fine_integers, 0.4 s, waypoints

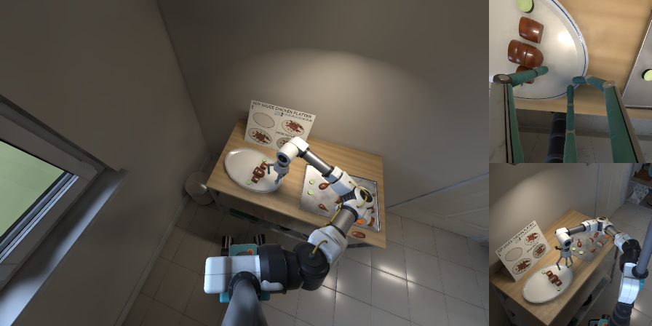R 472 -218 84, 0 0 -100, -72 -69 0, 41, tips 0 -58 199, 10 5 200, -9 5 199. Base. Camera 63 -10 1036, 49 -2 -87, -4 -100 0
47172,-21838,8373,-28866,12288,13,4052,0,-5814,19931,987,537,19981,-926,516,19948,0,0,0

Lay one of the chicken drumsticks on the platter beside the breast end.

44567,-37642,8404,-27394,15336,34,4020,0,-5792,19931,970,594,19991,-919,502,19951,-7,33,0
